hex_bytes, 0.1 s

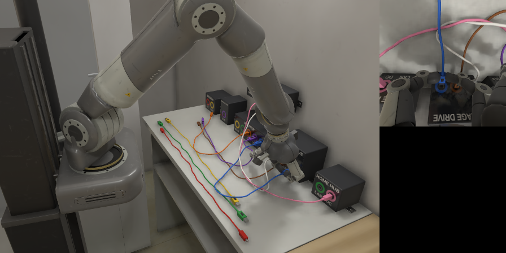R 312 608 812, 29 93 21, -46 -6 89, 8, tips 0 -17 157, 30 127 155, 0 14 159, -30 126 155. Camera 648, 0 47 88, 100 0 0

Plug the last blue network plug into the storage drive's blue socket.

7D07FD8107FD7F8805FFF800800800800800800800800800800800800
